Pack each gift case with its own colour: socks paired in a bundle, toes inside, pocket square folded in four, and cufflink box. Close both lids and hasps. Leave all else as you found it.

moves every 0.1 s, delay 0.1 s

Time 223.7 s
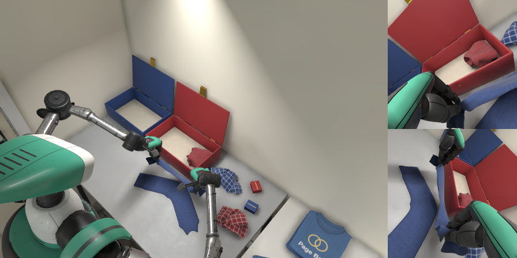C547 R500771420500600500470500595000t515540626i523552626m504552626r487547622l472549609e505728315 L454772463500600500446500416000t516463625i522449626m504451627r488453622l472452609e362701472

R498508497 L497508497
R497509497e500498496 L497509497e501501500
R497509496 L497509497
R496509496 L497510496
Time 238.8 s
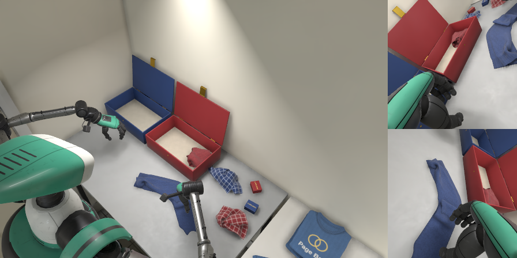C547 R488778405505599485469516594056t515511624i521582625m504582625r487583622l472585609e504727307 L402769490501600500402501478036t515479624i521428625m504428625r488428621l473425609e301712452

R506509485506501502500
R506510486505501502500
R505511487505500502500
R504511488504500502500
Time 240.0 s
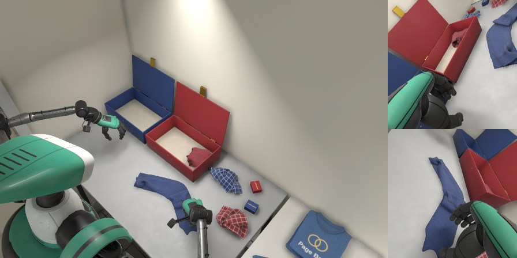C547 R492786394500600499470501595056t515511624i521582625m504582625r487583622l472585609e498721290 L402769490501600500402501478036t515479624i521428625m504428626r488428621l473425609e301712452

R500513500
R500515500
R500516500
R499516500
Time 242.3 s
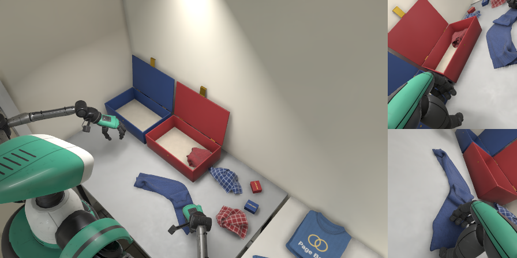C547 R492798395500600501470499595055t515511624i521581625m504581625r487583622l472585609e498725292 L402769490501600500402501478036t515479624i521428625m504428625r488428621l473425609e301712452

Rm500502501
R500502499i500502500
hold
Rm500502501
R500503500m500502501
hold
Rm500503501
Ri500501501
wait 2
Rt500505500i500496500m500496500r500495500l500494500
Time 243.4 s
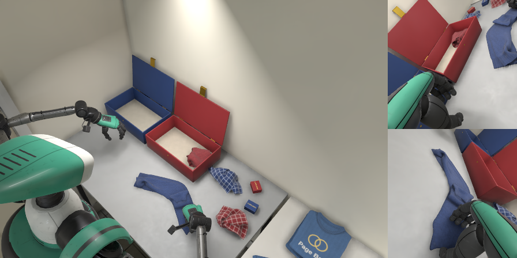C547 R492798395500600501471499596056t515511624i521582626m504582625r487583622l472585609e498725292 L402769490501600500402501478036t515479624i521428625m504428625r488428621l473425609e301712452

Rm500495500
R500503500t500505500i500495499m500495500r500495500l500494500
Rt500504500i500495500m500495500r500495500l500494500
R500503500t500504500i500495500m500495500r500495500l500494500
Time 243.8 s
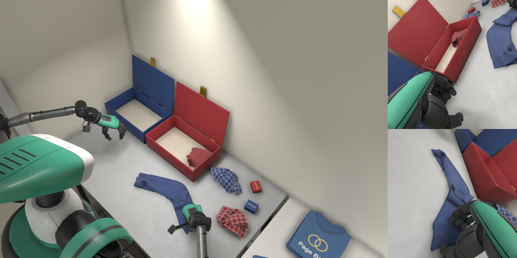C547 R492798395500600501471499596047t515516624i521579625m504578625r487577622l472578609e498725292 L402769490501600500402501478036t515479624i521428625m504428625r488428621l473425609e301712452

Rt500504500i500495500m500495500r500495500l500494500
Rt500504500i500494500m500495500r500494500l500494500
R500503499t500504500i500494500m500495500r500494500l500495500
R500503500t500504500i500494500m500495500r500494500l500495500
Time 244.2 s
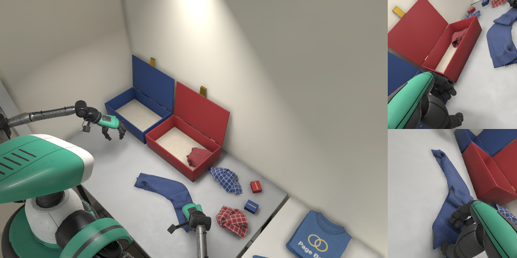C547 R492798396500600501471499596037t515521624i521574626m504572625r487570622l472570609e498726293 L402769490501600500402501478036t515479624i521428625m504428625r488428621l473425609e301712452

Rt500504500i500494500m500495500r500494500l500495500
Rt499504500i500494500m500495500r500494500l500495500
Rt499505500i500494500m500495500r500494500l501495500
Rt500505500i500494500m500495500r500494500l501495500
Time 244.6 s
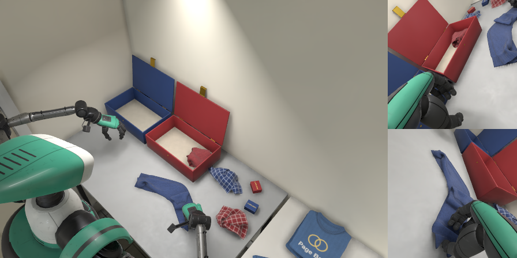C547 R492798396500600501471499596027t515525624i521568626m504567625r487562622l472564609e499726293 L402769490501600500402501478036t515479624i521428625m504428625r488428621l473425609e301712452

Rt500505500i500494500m500495500r500494500l500495500
Rt500505500i500493500m500495500r500494500l500495500
Rt500505500i500493500m500495500r500494500l500495500
Rt500505500i500493499m500495500r500494499l500495500
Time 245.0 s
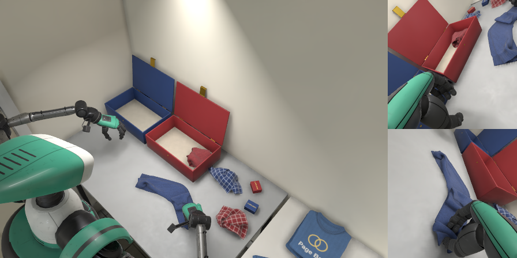C547 R492798396500600501471499596014t515532625i521561626m504561625r487555622l472557609e499726293 L402769490501600500402501478036t515479624i521428625m504428625r488428621l473425609e301712452

R500503498t500505500i500492499m500495500r500494499l500495500
Rt500505500i500493500m500495500r500495500l500495500
Rt500506500i500495500m500495500l500496500
Rt500506500i500493499m500495500
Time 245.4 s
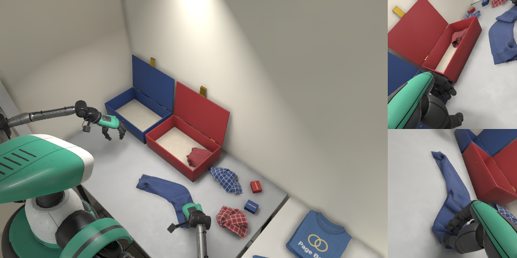C547 R492798396500600501471499596003t515536625i521554626m504555625r487548622l472551609e499726293 L402769490501600500402501478036t515479624i521428625m504428625r488428621l473425609e301712452

Rt500508499i500493498m500495499
Rt500506499m500494499
Rt500509497i500495498m500498499
Rt501518494i499491497m500496498
Rt502526490i498487495m500494497
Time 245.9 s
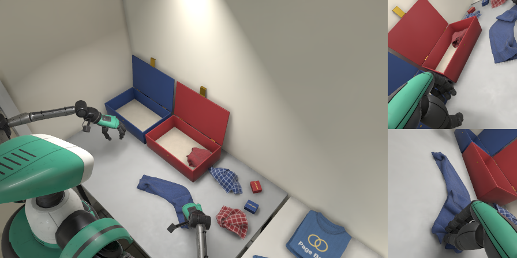C547 R492798396500600501471499596000t515537626i522552626m504551626r487547622l472549609e499726293 L402769490501600500402501478036t515479624i521428625m504428625r488428621l473425609e301712452

Rt502529488i498485494m500493497
Rt503528488
Rm501494497
Ri498485494
R500502499
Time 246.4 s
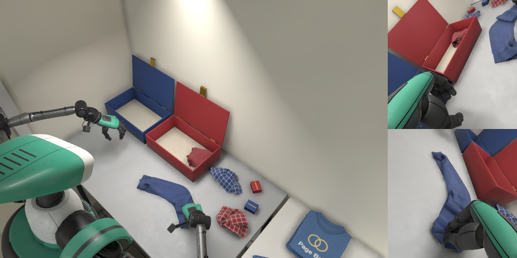C547 R492798396500600501471499596000t515539625i522551626m503550625r487547622l472549609e499726293 L402769490501600500402501478036t515479624i521428625m504428625r488428621l473425609e301712452

R500500500499500500500t502528488m501494497
R500496501497499500500i493488495
R499492502496499499500
R499488504495500499500
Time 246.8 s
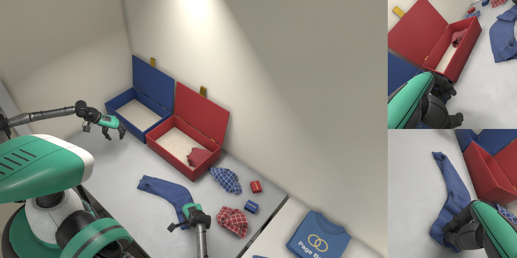C547 R492798396500600499470501595000t515540625i526549625m504551625r487547622l472549609e499726294 L402769490501600500402501478036t515479624i521428625m504428625r488428621l473425609e301713452

R498487505495500498500t504526489i497486494
R498487506494500498500
R498488507494499498500
R498489508493500498500
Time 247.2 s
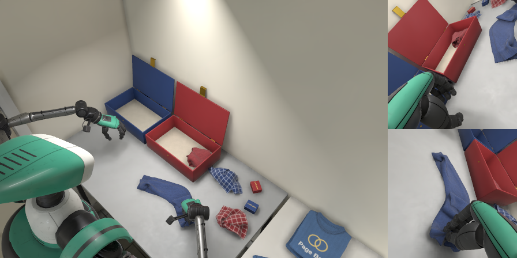C547 R491793397502600492470508595000t514541625i525549625m504552626r487547622l472549609e500727297 L402769490501600500402501478036t515479624i521428625m504428625r488428621l473425609e301712452

R497490509493500498500
R497491509494500498500i493488495
R497493508495500498500
R498495506496500498500
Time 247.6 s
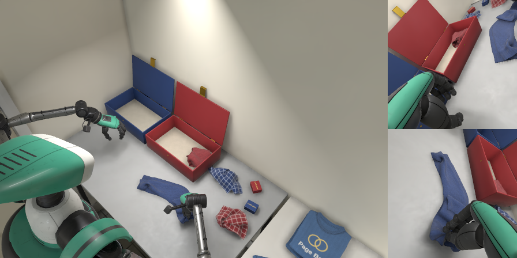C547 R490789401505598483470518594000t513541625i524550626m504552626r487547622l472549609e502729304 L402769490501600500402501478036t515479624i521428625m504428625r488428621l473425609e301712452

Ri500485494
hold
hold
hold
hold
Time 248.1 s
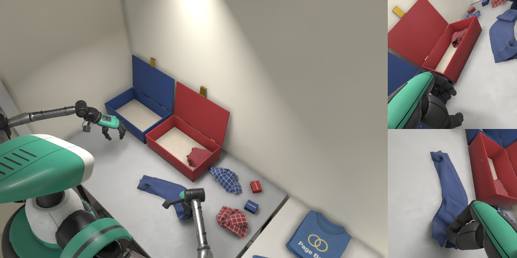C547 R490787402506598480471521593000t511541624i518550625m504553626r487547622l472549609e503730307 L402769490501600500402501478036t515479624i521428625m504428625r488428621l473425609e301712452

R499501500
hold
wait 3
R499497502498500500500
R497495504497500499500
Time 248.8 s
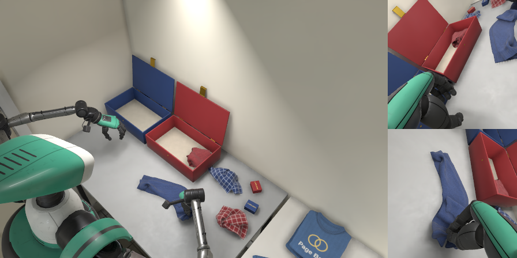C547 R490788402506598480471521593000t511541624i518550625m504553626r487547622l472549609e503730307 L402769490501600500402501478036t515479624i521428625m504428625r488428621l473425609e301712452

R495493507495500498500
R495493509493500498500
R494493511492500498500
R494494512492500497500
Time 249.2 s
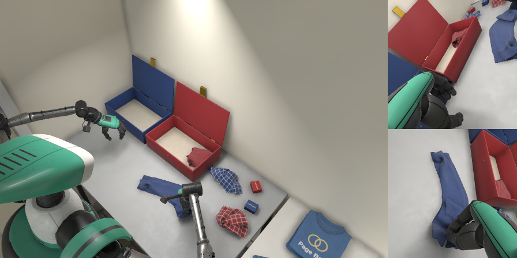C547 R488786404508596473471528592000t511541624i518550625m504553626r487547622l472549609e504731313 L402769490501600500402501478036t515479624i521428625m504428625r488428621l473425609e301712452

R494496512491500496500
R495499513490500496500
R495501514490500496500
R495502515490499496500
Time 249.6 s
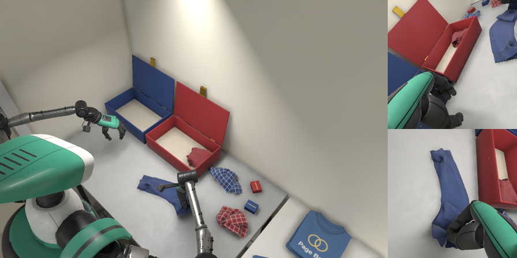C547 R486784409512592461473540587000t511541624i518551625m504553626r487547622l472549609e505732325 L402769490500600500402501478036t515479624i521428625m504428625r488428621l473425609e301712452

R496503514490499497500
R496504514490500497500
R497505513491500497500
R497506512491500496500
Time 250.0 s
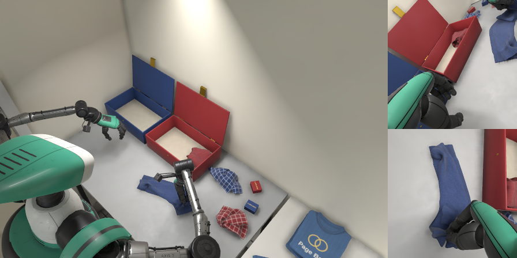C547 R485785414515585449474553581000t511541624i518551625m504553626r487547622l472549609e503733338 L402769490500600500402501478036t515479624i521428625m504428625r488428621l473425609e301712452

R497507510492500497500
R497507509493500497500
R498507507495500498500
R498506505496499498500
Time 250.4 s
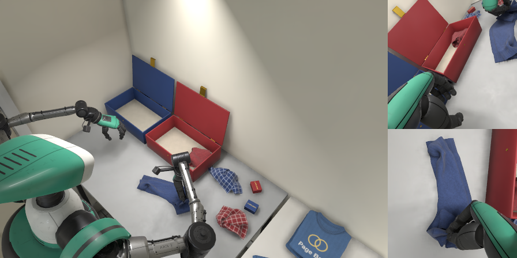C547 R484788418518577439477563574000t511541624i518551625m504553626r487547622l472549609e500734349 L402769490500600500402501478036t515479624i521428625m504428625r488428621l473425609e301712452

hold
hold
hold
R500500501
R500500502t506515494i503493497m500498497r500506501l499505501
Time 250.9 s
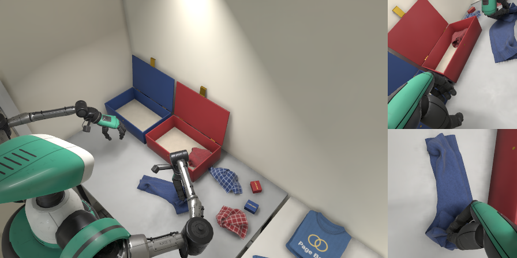C547 R483789419520575437477566571000t511541624i518551625m504553626r487547622l472549609e499734352 L402769490501600500402501478036t515479624i521428625m504428625r488428621l473425609e301712452

R499500503t505496499i503507500m500510499r499515501l499514501
R499500503t504483500i502518500m500516499r500523500l500521500
R499501503t504480500i500520499m501516500r500517499
R499501503i500516499r501510499l501508499
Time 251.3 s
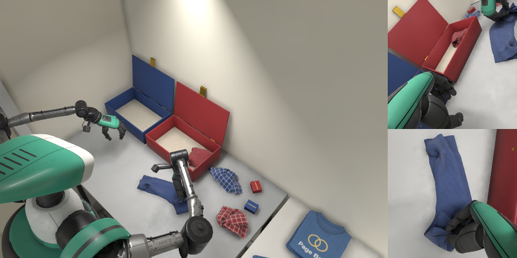C547 R483789420520575437477566571008t514537624i521557626m504562625r487561623l471563610e498734353 L402769490501600500402501478036t515479624i521428625m504428625r488428621l473425609e301712452

R499500503t500494500i500506500l501505499
R499500503m500501500r500502500
hold
hold
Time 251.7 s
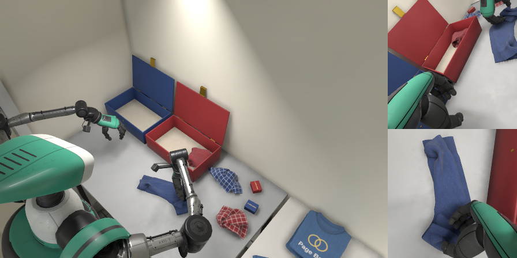C547 R483790422520575437477566571035t515522624i521572625m504571625r488571622l472573609e498734354 L402769490501600500402501478036t515479624i521428625m504428625r488428621l473425609e301712452

hold
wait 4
R499494501t500495500i500505500m500506500r500506500l500506500
R499487502502501501500t500489500i500510500m500511500r500511500l500510500
R499481504504501501500e504491498
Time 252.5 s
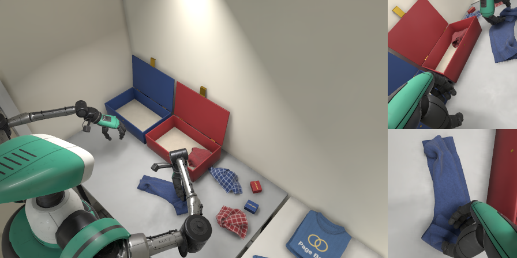C547 R483789422520575437477566571037t515521624i521573626m504573625r487573622l472575609e498734354 L402769490501600500402501478036t515479624i521428625m504428625r488428621l473425609e301712452

R499478504505500501500t500494500l500505500
R498477504505500502500i500502500
R499479503506500502500
R500485501507501503500
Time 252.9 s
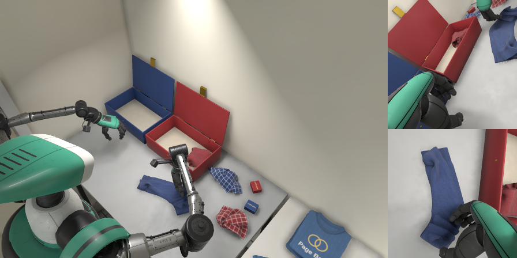C547 R482781424518579442476561575055t515511624i521582625m504582625r487583622l472584609e499731353 L402769490501600500402501478036t515479624i521428625m504428625r488428621l473425609e301712452

R500491499508500503500
R500497497509500503500
R501499496510500503500
R502499494511501504500
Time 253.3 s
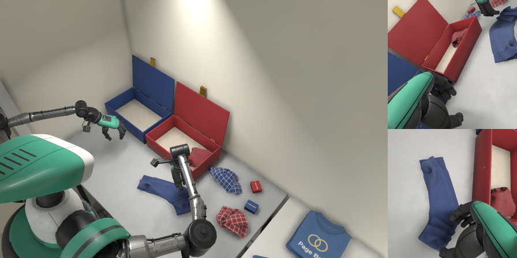C547 R482777424515586451475552582056t515511624i521582626m504582625r487583622l472585609e501731348 L402769490501600500402501478036t515479624i521428625m504428625r488428621l473425609e301712452

R503499492511500504500
R504500490512500504500
R504500489512500504500
R505501487512500505500
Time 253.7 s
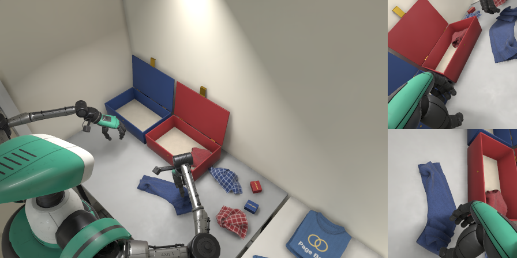C547 R483777422511593465473537589056t515511624i521582626m504582625r487583622l472585609e504733337 L402769490501600500402501478036t515479624i521428625m504428625r488428621l473425609e301712452

R505500486513500505500
R506502484513500504500
R506501483513500504500
R506502483512500504500
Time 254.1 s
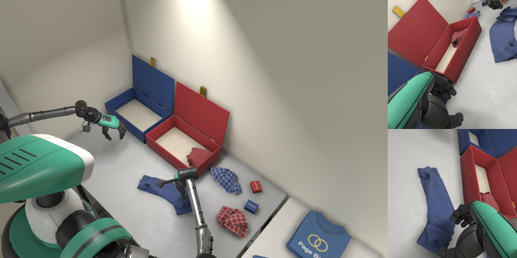C547 R485778417506598482471519594056t515511624i521582626m504582625r487583622l472585609e504733321 L402769490501600500402501478036t515479624i521428625m504428625r488428621l473425609e301712452

R506502484511500504500
R506503484510500504500
R506503485510500504500
R505502487508500503500
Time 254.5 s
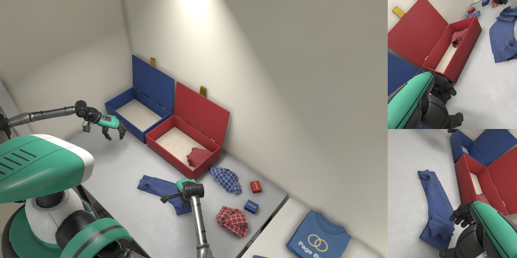C547 R487778411501600498470502595056t515511624i521582626m504582625r487583622l472585609e502731306 L402769490501600500402501478036t515479624i521428625m504428625r488428621l473425609e301712452

R504502489507501503500
R503501494
hold
R500500500
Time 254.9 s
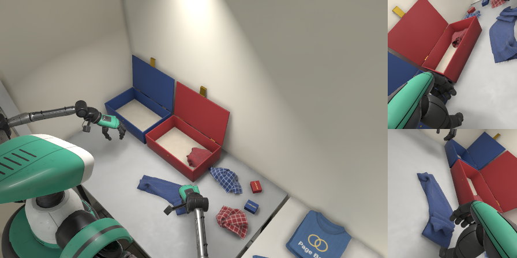C547 R489779407497600508471492595056t515511624i521582626m504582625r487583622l472585609e500727297 L402769490501600500402501478036t515479624i521428625m504428625r488428621l473425609e301712452

hold
hold
R500502500502499500500
R500506502504498501500
R500510503506498502500
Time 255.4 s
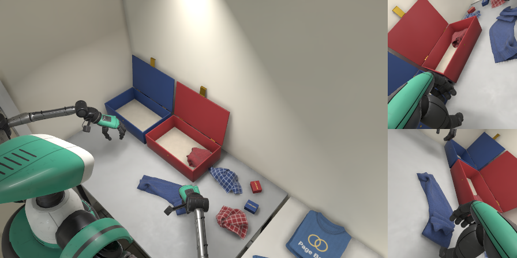C547 R489780407497600509471491595056t515511624i521582626m504582625r487583622l472585609e500727297 L402769490501600500402501478036t515479624i521428625m504428625r488428621l473425609e301712452

R500512504507498502500
R500514503507498502500
R500516503506498502500
R500517503505499502500
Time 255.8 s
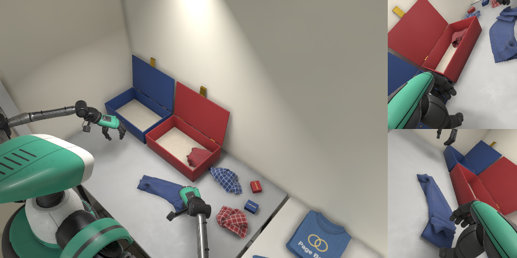C547 R488784409494598517468482593056t515511624i521582626m504582625r487583622l472585609e499729296 L402769490501600500402501478036t515479624i521428625m504428625r488428621l473425609e301712452

R499517504504499501500
R499515504503500501500
R498514503502500501500
R499512501
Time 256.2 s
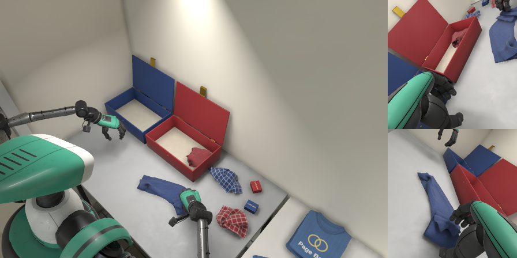C547 R488791410492597523467476591056t515511624i521582626m504582625r487583622l472585609e498732297 L402769490501600500402501478036t515479624i521428625m504428625r488428621l473425609e301712452

R499509501501500500500e500502502
R499505501e501499501
hold
hold
